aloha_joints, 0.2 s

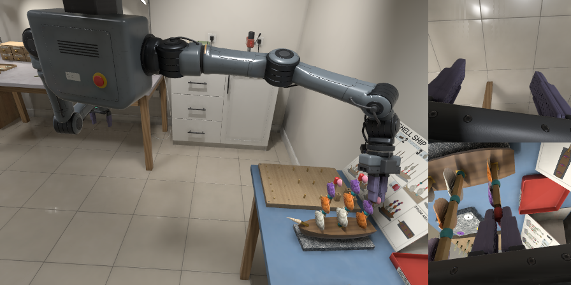R joints 101 79 97 36 60 33 -53, -90 -916 941, -41 -14 -90, 32 -95 0, 11. L joints 0 2 15 99 10 -99 -25, 415 369 710, 0 0 -100, 0 100 0, 94. Torso joints 388. Base. Camera -758 -571 1430, 84 18 -51, 25 -97 6
[-0.001, 0.028, 0.262, 1.723, 0.172, -1.732, -0.432, 1.00, 1.755, 1.374, 1.699, 0.632, 1.047, 0.569, -0.931, 0.12, 0.388, 0.000, 0.000, 0.000]

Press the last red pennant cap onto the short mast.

[0.000, 0.028, 0.262, 1.722, 0.172, -1.731, -0.432, 1.00, 1.772, 1.385, 1.691, 0.613, 1.058, 0.580, -0.924, 0.29, 0.388, 0.000, 0.000, 0.000]
